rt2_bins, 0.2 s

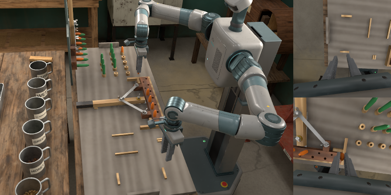R 492 -199 110, 0 -1 -100, -1 -100 1, 15. L 517 514 180, 0 -1 -100, 19 -98 1, 34. Base. Camera 861 1321 1204, -21 -74 -64, -97 21 8

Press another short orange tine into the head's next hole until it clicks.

0 121 166 127 128 128 128 254 128 128 128 128 128 128 187 128 128 128
